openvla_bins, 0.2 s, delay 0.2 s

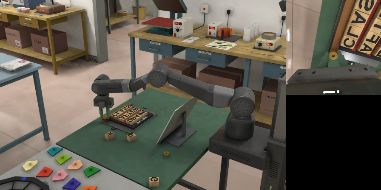R -227 128 2014, 2 90 44, 97 9 -23, 28. Base. Camera 1024, -2 -90 -43

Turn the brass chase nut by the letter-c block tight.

128 129 128 130 211 168 36 128 128 128
